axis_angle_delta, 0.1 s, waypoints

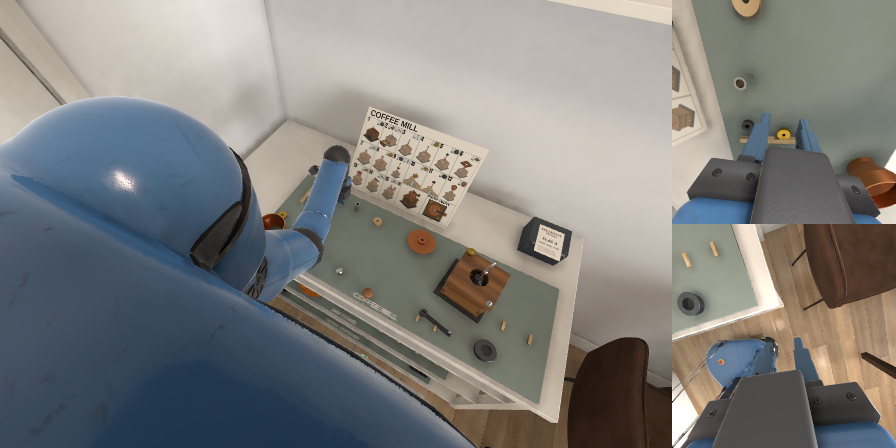R 366 -404 173, 26 2 -97, 9 -100 0, 28. L 529 451 71, 0 -1 -100, -100 -4 0, 39. Base. Camera 82 48 882, 40 37 -84, 67 -74 0

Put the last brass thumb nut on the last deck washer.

right position: 0.0 0.0 0.0; rotation: -0.58 -0.67 0.47 0.3
left position: -1.0 4.1 -1.0; rotation: 0.02 0.02 1.00 9.1
base: 0.0 0.0 0.0
